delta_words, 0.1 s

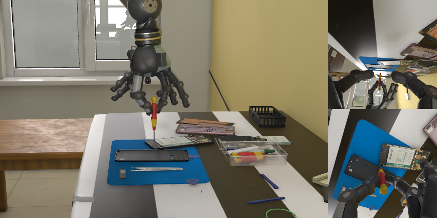R -23 246 1094, 8 100 2, 81 -8 59, 5, tips 0 -13 144, 23 78 145, 0 11 146, -23 78 145. L -35 266 1324, 4 70 -71, 100 0 6, 29, tips 0 25 129, 23 -102 129, 0 -22 131, -23 -103 129. Base. Camera 1051, 0 22 97, 100 0 0

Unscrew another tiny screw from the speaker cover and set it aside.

R right 1 down 5 near 2 tipaway 0 close 5t500519490i500500499m500471484r500500500 L right 0 open 1t500501500i500500500m500500500r500501501 B500500500
